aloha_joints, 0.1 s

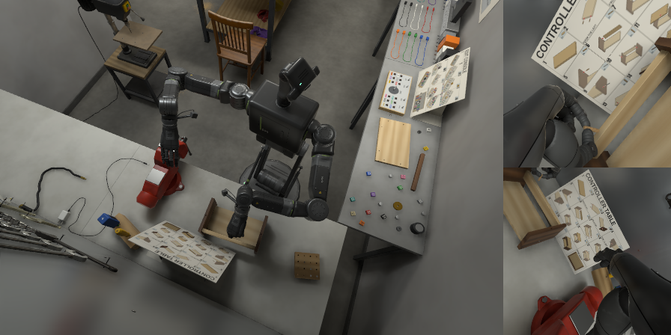R joints 94 80 -65 118 93 -79 2, 397 -333 330, 10 -14 -99, 82 57 0, 96, tips 15 -31 112, 21 124 112, 4 124 114, -12 124 110, -29 120 89. L joints 77 24 -76 98 36 -95 61, 543 88 176, 7 22 -97, -100 1 -7, 0, tips 18 -37 106, 19 -53 108, 6 -44 63, -10 -42 56, -22 -41 51. Torso joints 375. Base. Camera 682 257 1380, -34 -22 -91, -52 86 -1
[1.338, 0.420, -1.326, 1.712, 0.627, -1.650, 1.067, 0.00, 0.018, -0.037, 0.106, 0.019, -0.053, 0.108, 0.006, -0.044, 0.063, -0.010, -0.042, 0.056, -0.022, -0.041, 0.051, 1.647, 1.401, -1.137, 2.066, 1.629, -1.373, 0.034, 1.00, 0.015, -0.031, 0.112, 0.021, 0.124, 0.112, 0.004, 0.124, 0.114, -0.012, 0.124, 0.110, -0.029, 0.120, 0.089, 0.375, 0.000, 0.000, 0.000]

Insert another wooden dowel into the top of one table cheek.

[1.361, 0.309, -1.338, 1.643, 0.631, -1.586, 0.997, 0.00, 0.019, -0.043, 0.103, 0.020, -0.048, 0.105, 0.006, -0.045, 0.063, -0.010, -0.043, 0.056, -0.021, -0.042, 0.051, 1.647, 1.400, -1.136, 2.067, 1.629, -1.375, 0.035, 1.00, 0.015, -0.031, 0.111, 0.021, 0.124, 0.112, 0.004, 0.124, 0.114, -0.012, 0.124, 0.110, -0.030, 0.120, 0.089, 0.375, 0.000, 0.000, 0.000]
